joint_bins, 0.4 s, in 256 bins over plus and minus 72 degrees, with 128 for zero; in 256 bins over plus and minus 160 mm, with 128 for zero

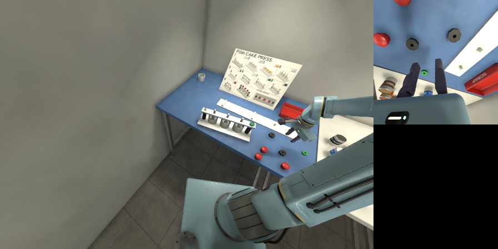R joints 66 34 39 109 -40 56 48, 435 -284 98, 0 5 -100, 98 22 1, 33. Torso joints 507. Camera 15 195 637, 61 8 -79, 13 -99 0

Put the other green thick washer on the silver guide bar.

139 140 126 118 117 127 103 117 127
